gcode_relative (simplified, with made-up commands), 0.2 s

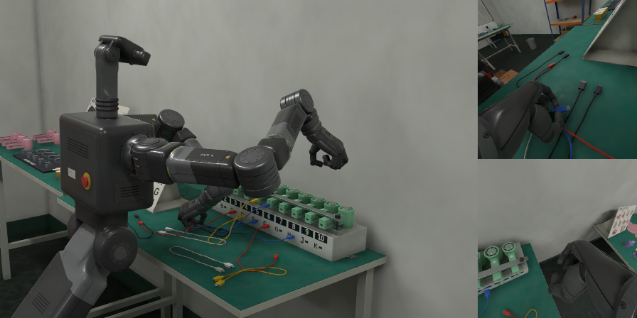R 472 -427 321, 14 26 -96, 65 -75 -11, 11, tips 17 29 106, 18 66 107, 6 43 74, -10 41 66, -22 39 60. L 374 113 11, 26 31 -92, 77 -64 0, 1, tips 18 -34 106, 20 -57 109, 7 -44 63, -10 -42 56, -22 -41 51. Base. Camera -779 -1593 776, 60 76 -25, 78 -62 1

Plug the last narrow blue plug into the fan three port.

T1 G91 G1 X0.0 Y0.0 Z0.0 A0.0 B0.0 C0.0 S11.1
T2 G91 G1 X0.2 Y0.0 Z16.0 A0.0 B0.0 C0.0 S0.0
T2 M100 (thumb) -0.3 1.6 1.3
T2 M100 (index) -0.9 -1.2 1.4
T2 M100 (ring) 0.2 -1.7 -0.7
